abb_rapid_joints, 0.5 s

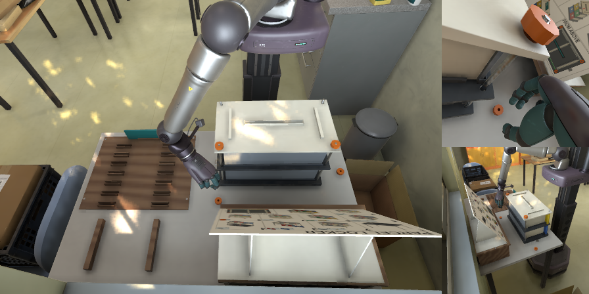R joints 23 82 -26 80 -93 -62 26, 471 -217 116, 0 0 -100, 60 80 0, 32, tips 15 23 124, 23 70 125, 6 71 125, -10 40 66, -22 39 60. Torso joints 926. Base. Camera 890 -114 917, -57 -7 -82, -3 100 -6
MoveAbsJ [23.3,82.3,-26.0,80.0,-93.0,-62.0,25.7], vmax, fine, tool0;
g_MoveTo 32.4;
Set_thumb [15.2,23.2,124.3];
Set_index [23.3,70.2,125.0];
Set_middle [6.4,70.9,125.4];
Set_ring [-10.2,40.2,65.8];
Set_little [-21.7,38.6,59.6];
Set_torso [926.5];
Set_base [0.0,0.0,0.0];

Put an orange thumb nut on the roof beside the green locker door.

MoveAbsJ [20.2,98.3,-28.6,52.9,-108.0,-71.1,23.5], vmax, fine, tool0;
g_MoveTo 32.2;
Set_thumb [15.4,22.7,124.2];
Set_index [23.2,70.9,125.5];
Set_middle [6.3,71.4,125.4];
Set_ring [-10.3,40.1,65.7];
Set_little [-21.4,38.6,59.7];
Set_base [0.0,-0.1,0.0];
